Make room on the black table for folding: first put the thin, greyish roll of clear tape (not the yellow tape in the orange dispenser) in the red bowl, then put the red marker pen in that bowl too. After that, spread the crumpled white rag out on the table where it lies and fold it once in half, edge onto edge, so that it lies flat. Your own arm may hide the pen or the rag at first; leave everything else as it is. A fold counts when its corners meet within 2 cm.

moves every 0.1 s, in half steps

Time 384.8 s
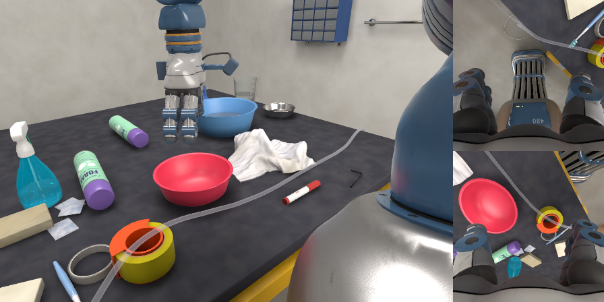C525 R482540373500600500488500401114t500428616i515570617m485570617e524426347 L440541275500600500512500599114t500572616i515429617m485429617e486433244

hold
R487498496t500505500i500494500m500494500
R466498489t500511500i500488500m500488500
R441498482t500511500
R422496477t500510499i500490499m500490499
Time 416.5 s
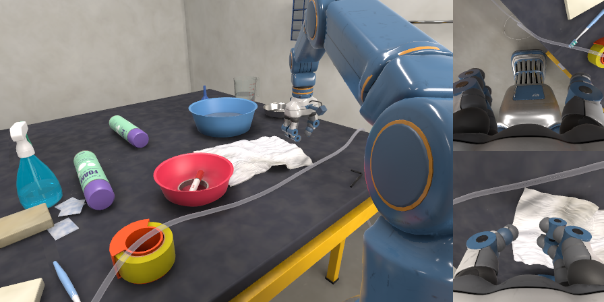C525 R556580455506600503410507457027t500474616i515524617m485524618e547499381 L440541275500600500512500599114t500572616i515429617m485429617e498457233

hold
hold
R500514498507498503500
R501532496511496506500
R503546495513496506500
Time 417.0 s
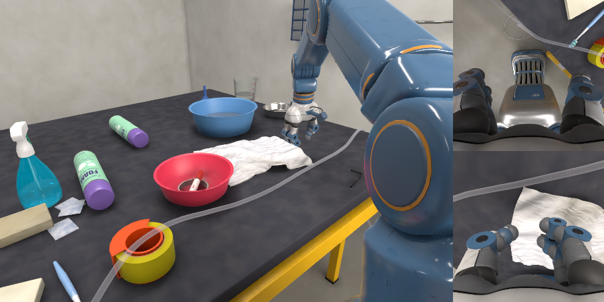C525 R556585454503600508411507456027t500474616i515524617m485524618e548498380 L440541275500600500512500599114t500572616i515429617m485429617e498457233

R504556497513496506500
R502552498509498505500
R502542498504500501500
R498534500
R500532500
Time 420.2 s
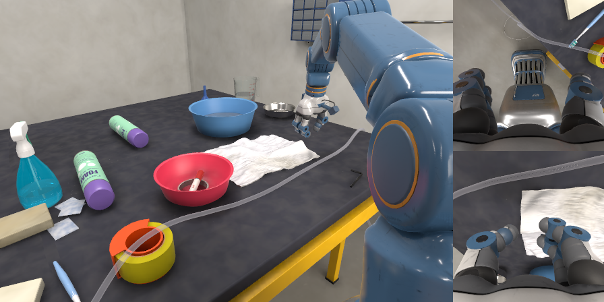C525 R566581464501599514411507455027t500474616i515524617m485524618e555505383 L440541275500600500512500599114t500572616i515429617m485429617e498457233

hold
hold
R499518504500498500500
R497536510498496500500
R498550512498496498500
R499556510498496498500
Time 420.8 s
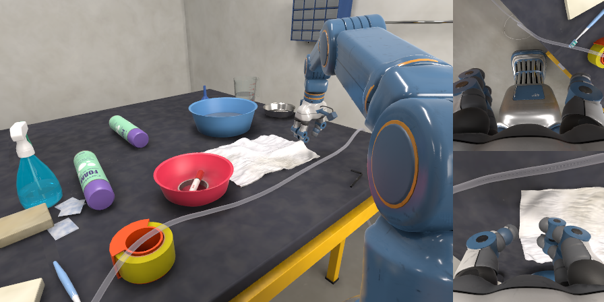C525 R565586465501599513412507453027t500474616i515524617m485524618e555513385 L440541275500600500512500599114t500572616i515429617m485429617e498457233

R501550506
R500540502
R500532500
R500528500
R502518500
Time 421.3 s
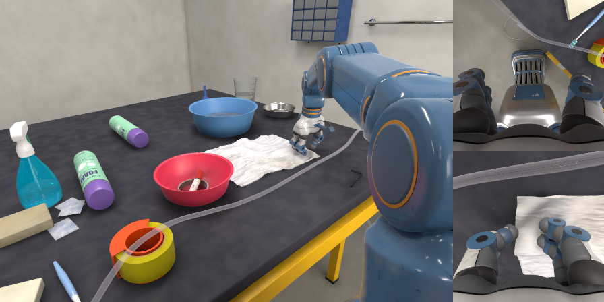C525 R565598466501599512413507452027t500474616i515524617m485524618e555524386 L440541275500600500512500599114t500572616i515429617m485429617e498457233

hold
R502504500
Ri501501500
hold
R510504497
R517502491i501502501
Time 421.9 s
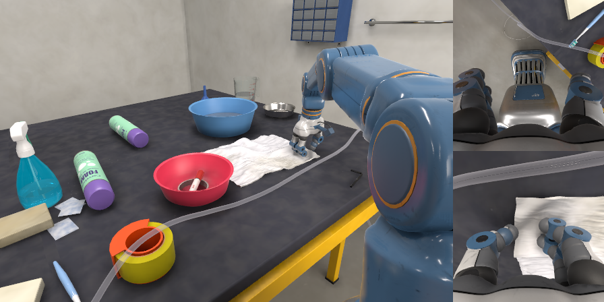C525 R565599466501599512413507452027t500474616i515523617m485524618e556524386 L440541275500600500512500599114t500572616i515429617m485429617e498457233

R523500489
R521494491
R512474496i502501501
R500452500
R496438501i500499500
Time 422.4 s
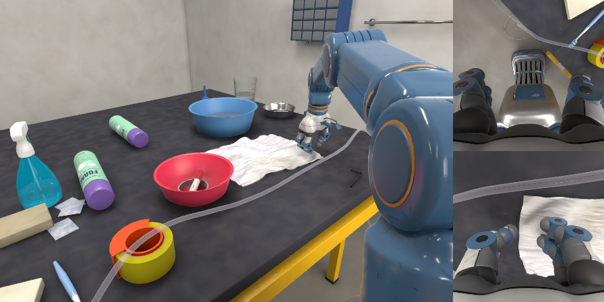C525 R569593465501599512413507452028t500474616i516525618m485524618e557516385 L440541275500600500512500599114t500572616i515429617m485429617e498457233

R496438501
R496444503
R498454502
R498474500
R500492500
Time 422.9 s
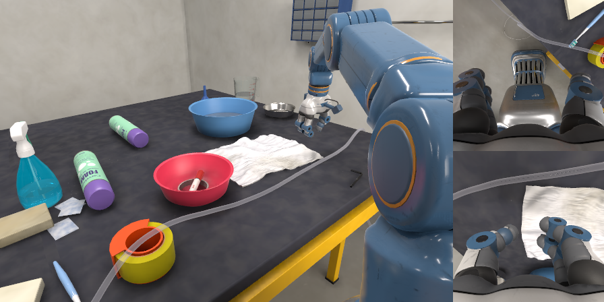C525 R568581465501599512413507452027t500474616i516524618m485524618e556509384 L440541275500600500512500599114t500572616i515429617m485429617e498457233

hold
hold
hold
Rt500494503i499506502m500507502
Rt500479506i499521505m500522505
Rt500464504i500535503m500535503
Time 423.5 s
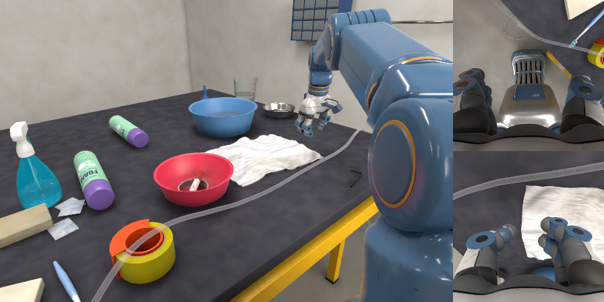C525 R568580465501599512413507452037t500469618i515529619m485529620e556510384 L440541275500600500512500599114t500572616i515429617m485429617e498457233

Rt500460498i500538499m500538499
Rt500470494i500532495m500531495
Rt500482494
hold
hold
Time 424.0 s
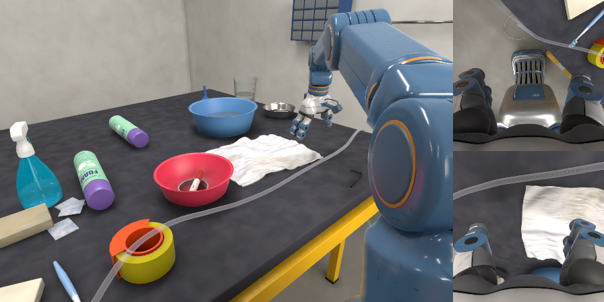C525 R568580465501599512413507452114t500430616i515568618m485568618e556510384 L440541275500600500512500599114t500572616i515429617m485429617e498457233

R479496495t500500499i500499499m500499499
R456492488498502500500t500508500i500492500m500492500
R439488487t500512500i500488500m500488500
R435488485498504500500t500511500i500489500m500489500
R435488485496504501500t500510499i500489499m500490499
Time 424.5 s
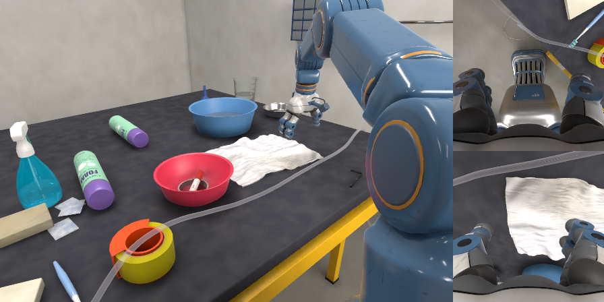C525 R556579462501599511412506453098t500438616i515559618m485559618e550503382 L440541275500600500512500599114t500572616i515429617m485429617e498457233

R435488485496502501500t500510499i500489499m500490499
R435490485496502501500t500511499i500489499m500489499e463484493
R437490485496504501500t500512498i500488497m500488497e463486493
R437492485t500512496i500487495m500487495e467488495
R439496487496502501500t500513494i500486493m500487493e471494492
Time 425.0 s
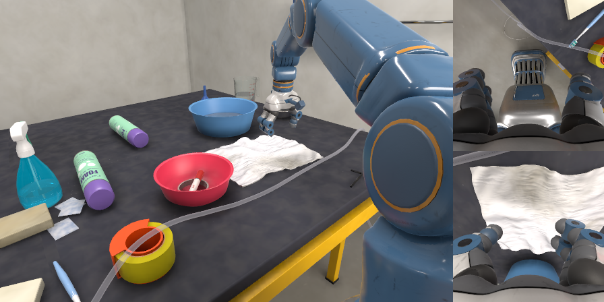C525 R539576458501600508410504456068t500453615i515544615m485544615e541498380 L440541275500600500512500599114t500572616i515429617m485429617e498457233

R439496487t500513493i500487494m500487494
R439496487498502502500t500512495i500488496m500488496
R439498487498504502500t500511497i500491498m500490498
R441498486496504501500t500501499i500499499m500499499
R443500486t500504498i500496499m500496499
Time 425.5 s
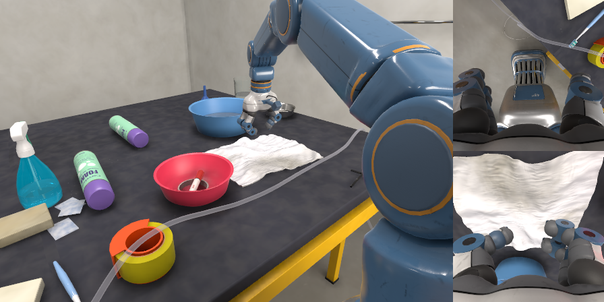C525 R522575455500600505409502458038t500468608i515529609m485529609e533498379 L440541275500600500512500599114t500572616i515429617m485429617e498457233

R444502488496502501500t500502500i500499500m500499500
R444502488t500504498i500497499m500497499
R446504488498502500500t500505498i500496499m500496499
R446504488498504500500t500500501i500500501m499500500
R446504488t500502500i500499500m500498500
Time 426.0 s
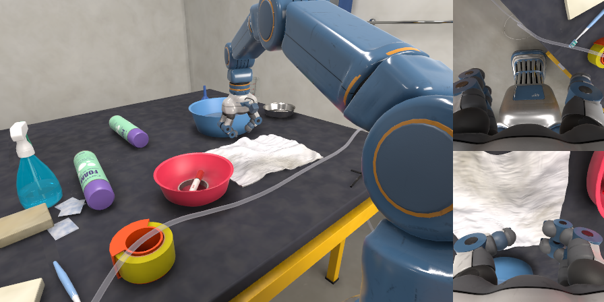C525 R508576452500600503409502460032t500472606i515527609m485527609e526500378 L440541275500600500512500599114t500572616i515429617m485429617e498457233

R448504487496502501500t500500502i500500501m500500501
R448504487496502501500t500501500i500498500m500499500
R450504489498502500500i500499500
R456504490498502500500
R475502494
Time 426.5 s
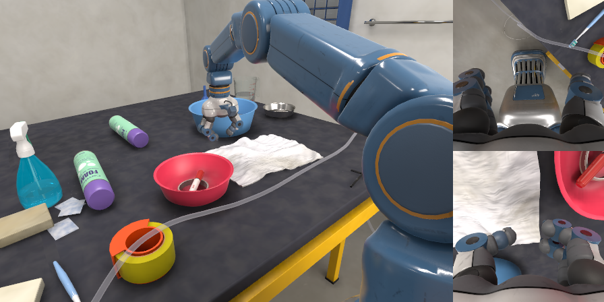C525 R494577449500600501408501462031t500472608i515526609m485526609e519505378 L440541275500600500512500599114t500572616i515429617m485429617e498457233

Ri500501500
hold
hold
R498524500
R496550499502500498500
